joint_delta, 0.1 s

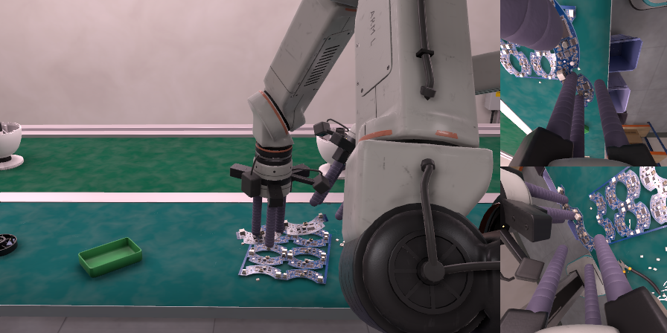R joints 111 -5 60 66 139 65 -73, 583 256 171, -22 51 -83, 97 21 -13, 50. L joints 146 -5 -18 111 32 -39 -104, 562 361 120, 7 5 -100, -99 -10 -7, 34. Torso joints 664. Camera -307 362 616, 92 3 -38, 3 -100 -1

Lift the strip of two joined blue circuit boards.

R499500500502500496501500 L503500502502498498498490
